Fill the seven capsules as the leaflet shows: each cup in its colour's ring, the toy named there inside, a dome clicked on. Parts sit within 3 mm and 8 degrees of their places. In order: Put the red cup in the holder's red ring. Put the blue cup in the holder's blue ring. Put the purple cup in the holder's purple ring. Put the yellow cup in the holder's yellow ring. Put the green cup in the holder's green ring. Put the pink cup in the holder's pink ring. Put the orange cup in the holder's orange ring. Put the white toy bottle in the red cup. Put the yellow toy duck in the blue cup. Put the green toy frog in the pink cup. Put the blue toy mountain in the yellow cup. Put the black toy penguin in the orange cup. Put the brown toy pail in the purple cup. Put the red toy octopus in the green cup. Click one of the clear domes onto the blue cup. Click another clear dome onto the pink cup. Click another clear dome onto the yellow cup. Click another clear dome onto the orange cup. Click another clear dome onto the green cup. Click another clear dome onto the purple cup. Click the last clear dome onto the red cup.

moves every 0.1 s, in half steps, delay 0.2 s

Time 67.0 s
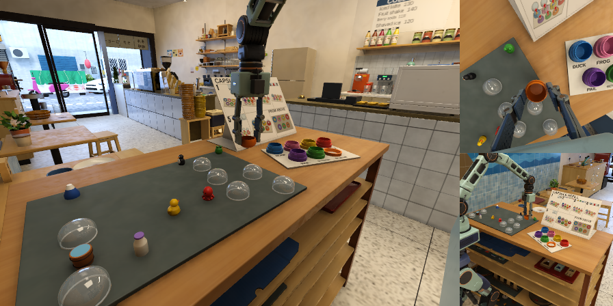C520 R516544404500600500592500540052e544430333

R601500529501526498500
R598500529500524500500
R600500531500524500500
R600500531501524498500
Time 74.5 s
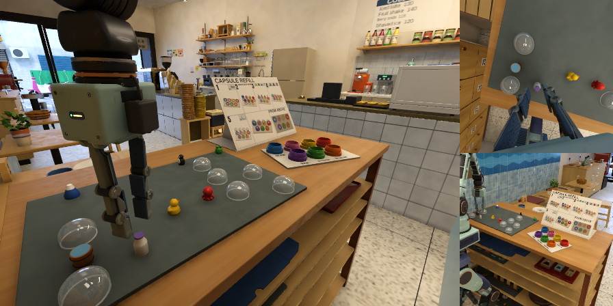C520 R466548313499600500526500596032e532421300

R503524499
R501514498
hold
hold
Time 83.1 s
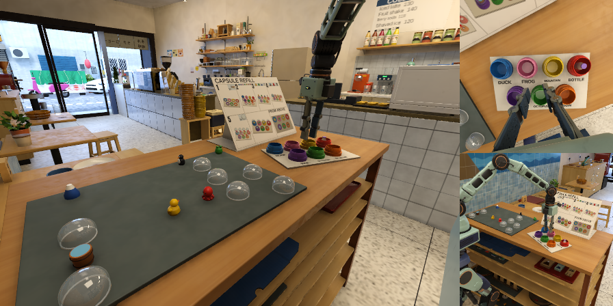C520 R568547427497600504583500556033e567436348

R440498446499464502500
R442500447501464503500
R443498448501462503500
R441498448501462503500
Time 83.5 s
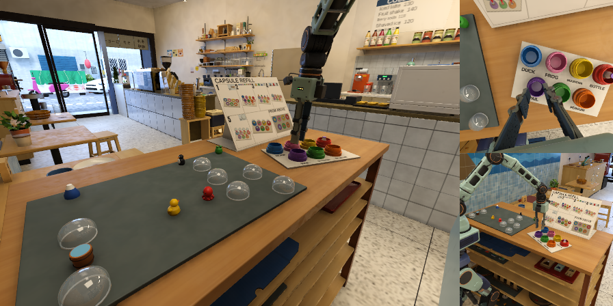C520 R555547415495600504564500577033e564429340

R441498448499464504500
R442500447501464503500
R443498448501464503500
R439498447499462502500
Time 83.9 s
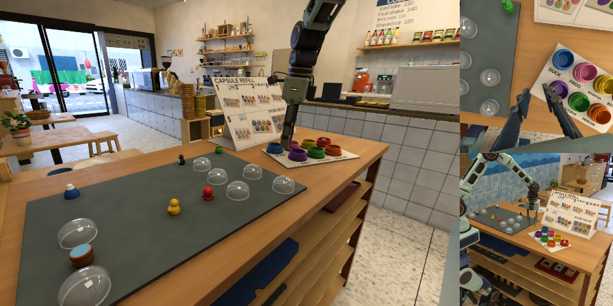C520 R543546403492600504540500592033e564424333

R441498448498462503500
R443500448499464504500
R442498447499462504500
R442498447499462502500
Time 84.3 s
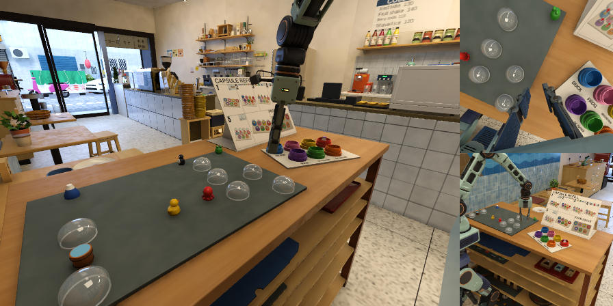C520 R530546392489599501512500599033e562421328

R442500449499464502500
R442500449498464503500
R442498447498464503500
R442498447499464504500
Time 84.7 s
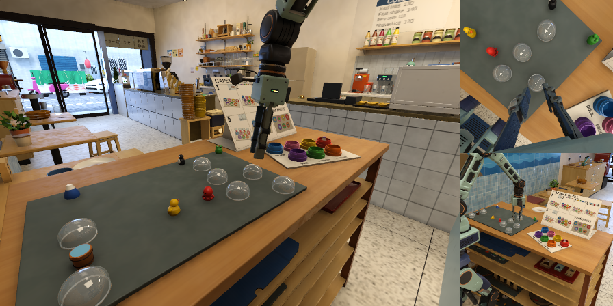C520 R517546380488599498484500599033e561419324

R442498447499462504500
R442498447498462503500
R442500447496464502500
R440500446498464503500
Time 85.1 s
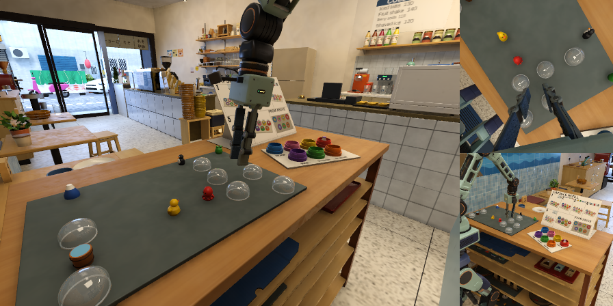C520 R505545368486599493456500590033e558419322

R440500446498462503500
R442498447498462503500
R442498449496464502500
R446498452496464502500
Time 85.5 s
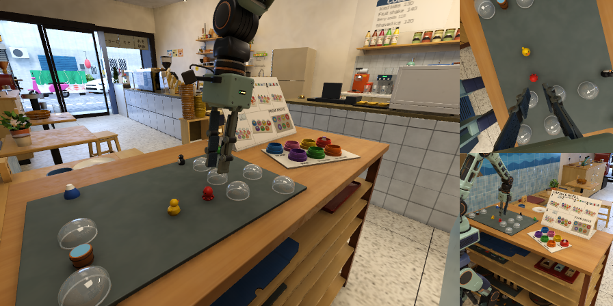C520 R492545356487598488433500574033e554420322

R452502456496462502500
R458502462498464503500
R463504466499470502500
R466504468499476502500
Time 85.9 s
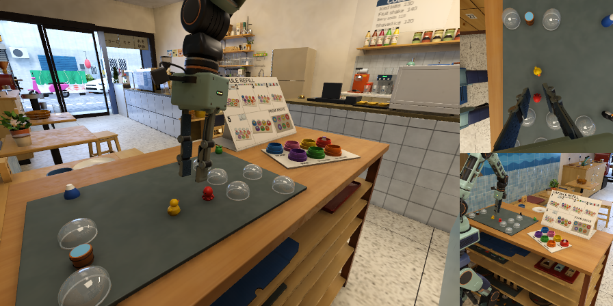C520 R481545346490598483415501552033e549422324

R479504481499486502500
hold
hold
R491508492
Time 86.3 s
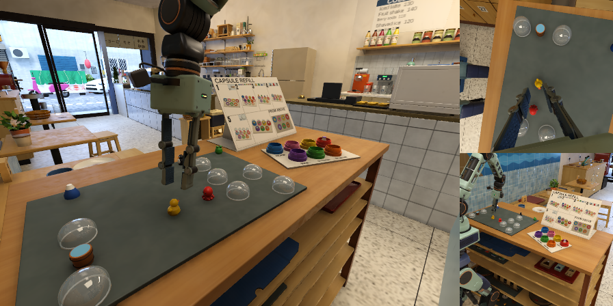C520 R476546340492598481408500539033e545424326

R484516484
R486514488
hold
hold
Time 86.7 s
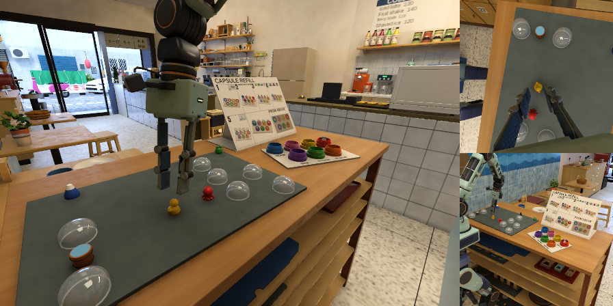C520 R474548338492598480408500539033e544425326

hold
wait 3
R501518503
R501534506
R501536506
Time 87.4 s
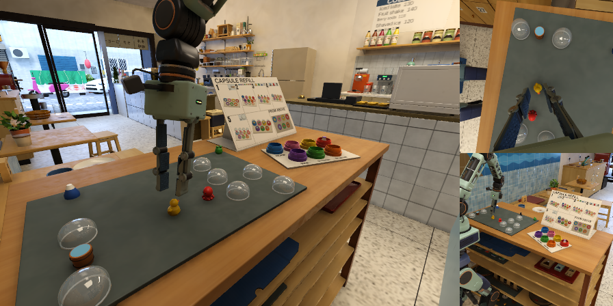C520 R473548338492598481408500539033e543426326

R501528503
R500516500
R500506500
hold
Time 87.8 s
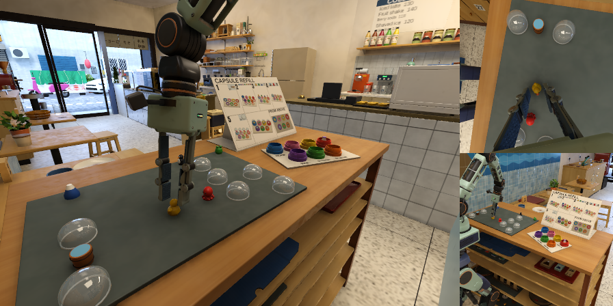C520 R473555339492598480408500539033e541429329

R500500500502502501478
R500500500
R500500500500500500500
hold
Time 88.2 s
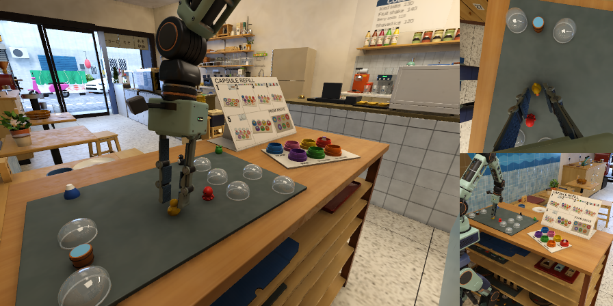C520 R473556339491598481408500540033e541429329

R500500500
hold
R500500500500500500495
hold
hold
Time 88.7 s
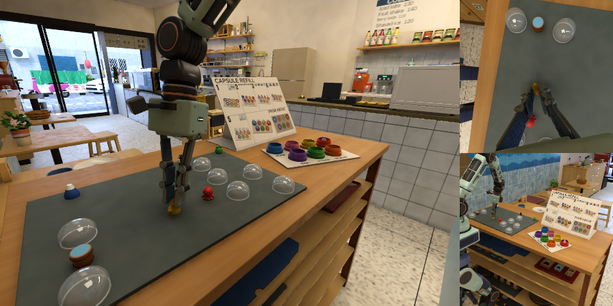C520 R473556339491598481408500540015e541429329

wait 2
R500474500
R503448502
R516436520500502500500
R527440535500506500500
R528458538499520497500
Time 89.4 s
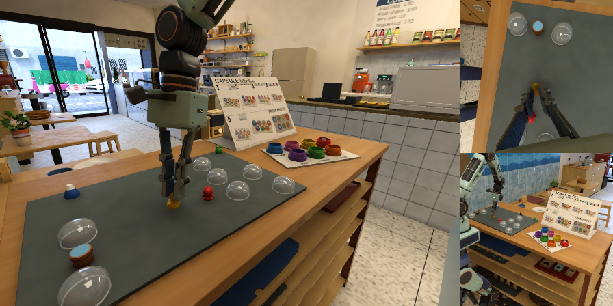C520 R474550340491598481408500540015e543426327

R524480533502532497500
R523494534502536497500
R526496537501536498500
R532498543502538497500
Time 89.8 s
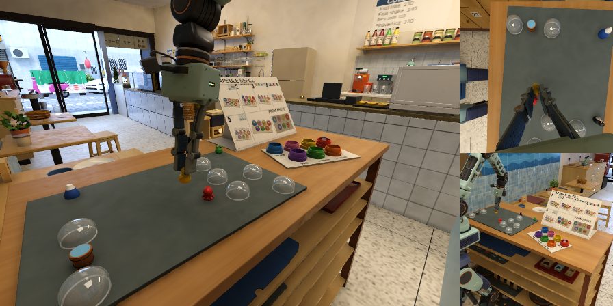C520 R479541347490598483415500552015e549422324

R535498548502538497500
R537498549504536498500
R536500550504536498500
R534500547502538497500
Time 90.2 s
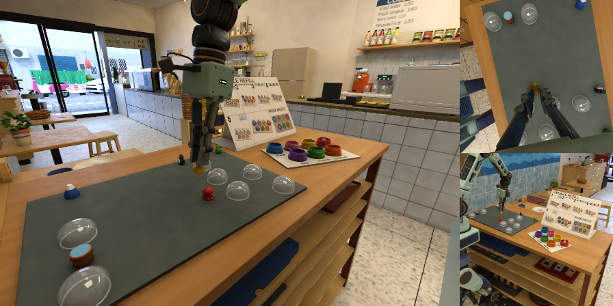C520 R484541355488598487430501572015e552420323

R532500546502538497500
R537498549502536497500
R539498553502536497500
R540500555502538497500
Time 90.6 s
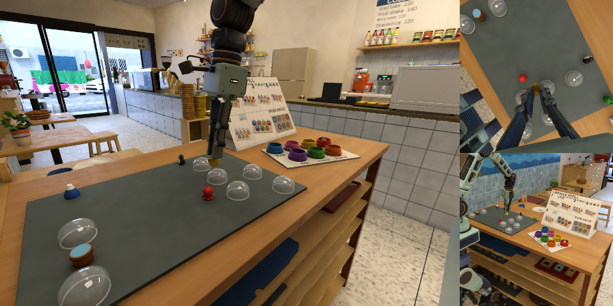C520 R493541367487599493457501590015e554420322

R539500553502538497500
R539500553502538497500
R538498552501536496500
R537500549499536497500
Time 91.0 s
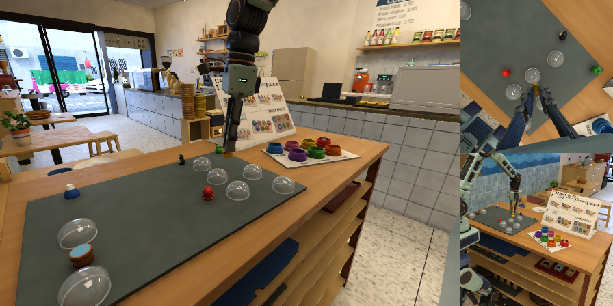C520 R501540378488599498483500599015e555420324

R537500549499536497500
R538498552501538496500
R538498552501538496500
R537500549499536497500
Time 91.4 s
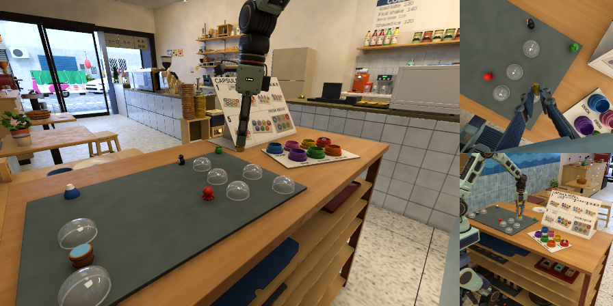C520 R509540390490599500511501599015e555422327

R539500550499538497500
R539500550499538497500
R538500552499536497500
R539500553499536497500e489520524
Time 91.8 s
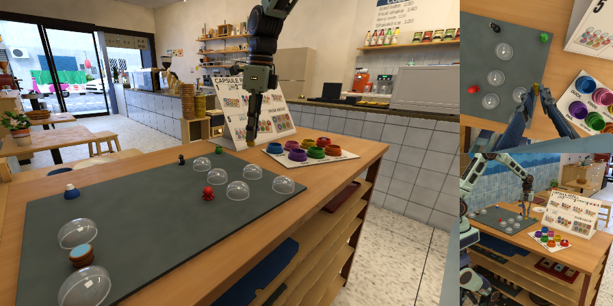C520 R517540401493600502539501592015e554425331

R539500553499536497500
R536498550499538497500
R535498548499538497500
R533500544499536497500
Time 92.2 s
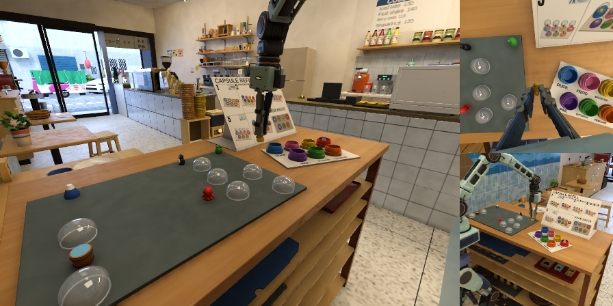C520 R525540411496600503561501580015e552429337

R532502543498536499500
R529502539498538499500
R527502535498536499500
R524504533498530499500
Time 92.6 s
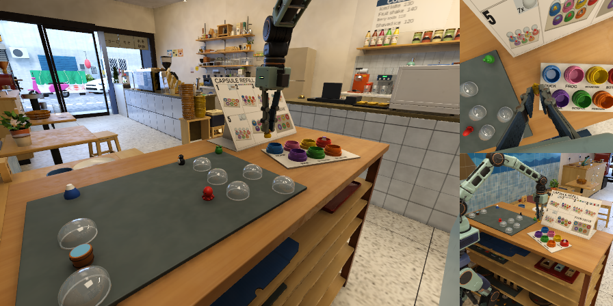C520 R532540421498600502580500559015e552435343

R524508533498524499500
R520512528498514499500
R517516521
R510512514
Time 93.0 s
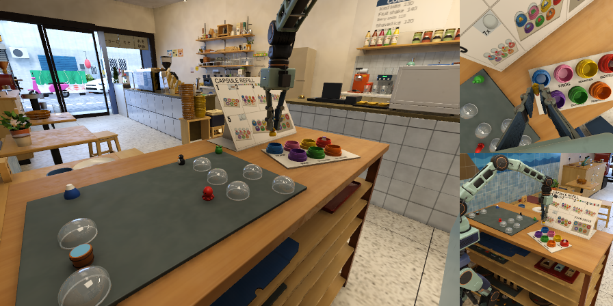C520 R538541430500600500593500536015e552441348

R504504505503500499500
hold
hold
hold
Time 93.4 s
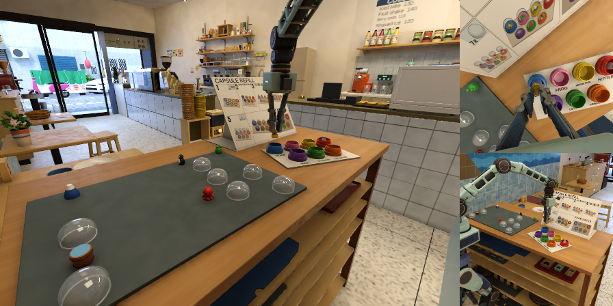C520 R541543433500600500594500534015e552444351

hold
hold
R501518498
R502536497
R502542497
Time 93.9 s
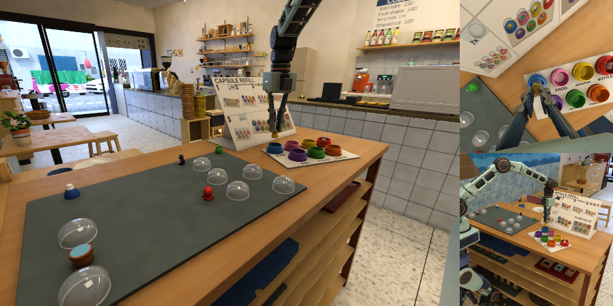C520 R541543433500600501594500534015e552443351

R501536498499502502500
R501532498
R500528500500500500513
R500514500
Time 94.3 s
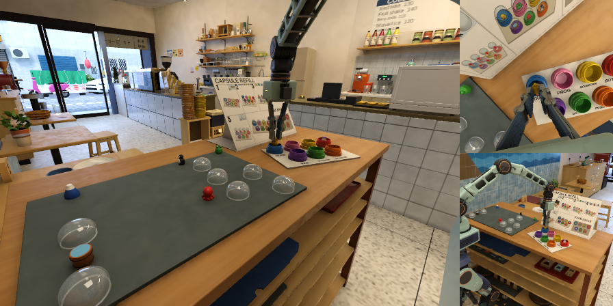C520 R541551433500600500594500533015e552446353

hold
hold
R498502499
hold
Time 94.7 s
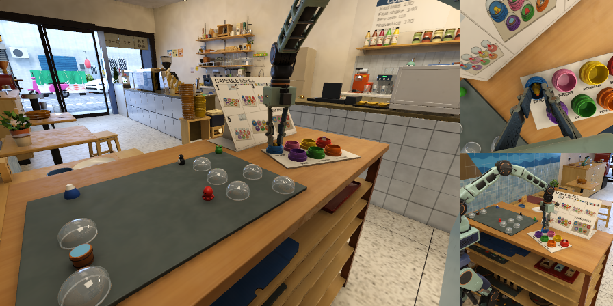C520 R541554433500600500594500533027e552447353

hold
R492480497
R480460494500502500507
R446458488506508502500
R413474478511512502500
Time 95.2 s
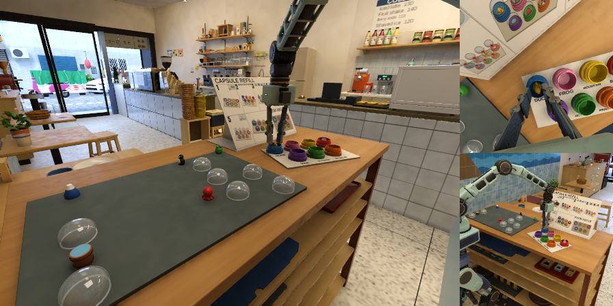C520 R540552432500600500594500533028e552447353

R391484476512516503500
R390488477512516503500
R393492484512516503500
R391494490512516503500
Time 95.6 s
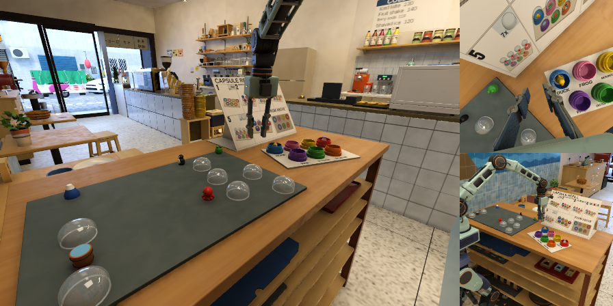C520 R521546427498600508597500523035e545441345

R398500497513516502500
R409506499513516502500
R437514501508510503500
R463516502
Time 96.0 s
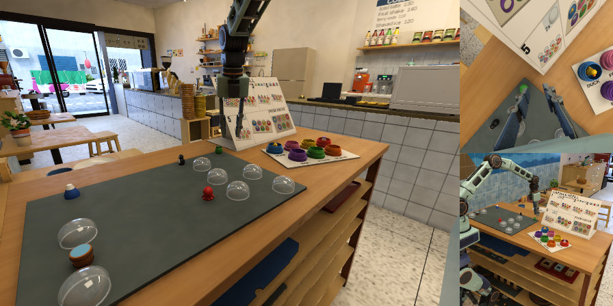C520 R498546425498598517599500511035e533442339

R484514502502500501500
hold
hold
hold
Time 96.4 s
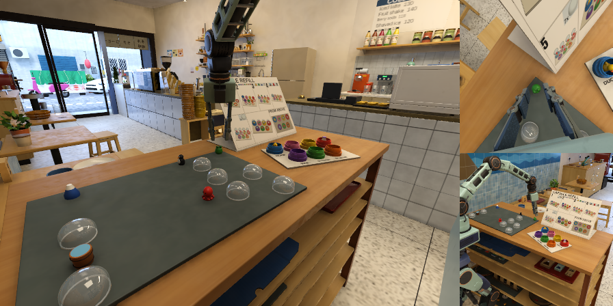C520 R491548425498598520600500508035e527445338

hold
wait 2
R499516494500496500500
R496532488501490498500
R497536491
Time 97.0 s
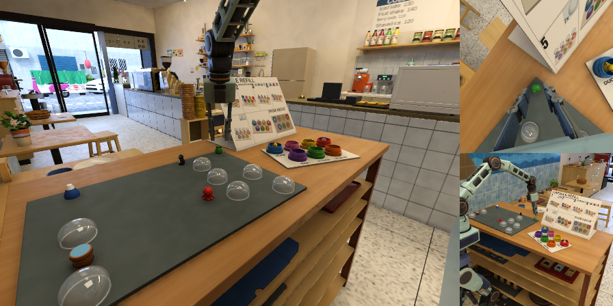C520 R491548425498598520600500508035e527445338

R498528496
R500516500
hold
hold
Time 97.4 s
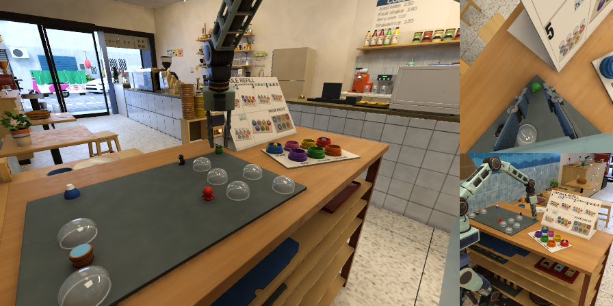C520 R490554423498598521599500513035e526447338

R501500498500500500482
hold
R500500500
hold
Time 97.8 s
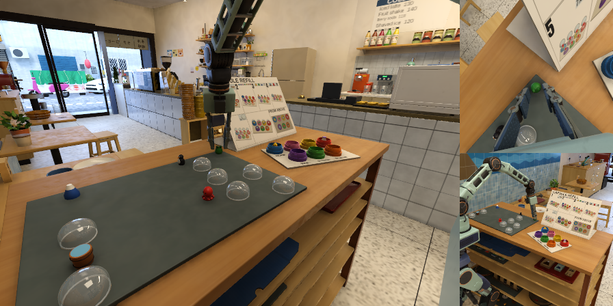C520 R491556423498598521599500513028e526447339

hold
hold
R500478500500500500495
R504454501
R521436504
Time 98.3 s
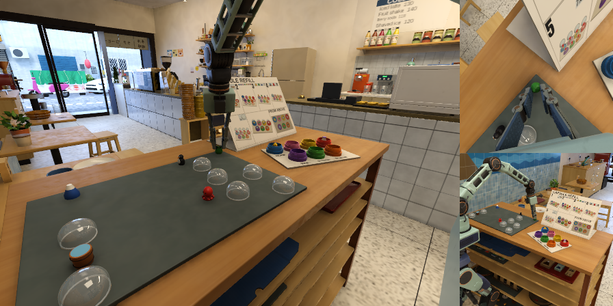C520 R491556423498598520599500513020e526447339

R543434507497500501500
R568452509493498500500
R588474513489496498500
R597490517489496498500
